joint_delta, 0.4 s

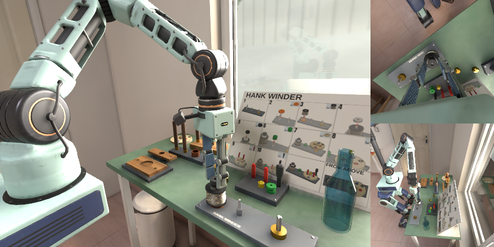R joints -21 41 -73 126 53 53 121, 334 -231 877, 1 0 -100, 43 90 0, 39. Torso joints 312. Base. Camera -71 -485 1157, 73 62 -27, 63 -77 -8

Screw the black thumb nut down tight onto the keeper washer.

R519477529495466482382499 B500500500
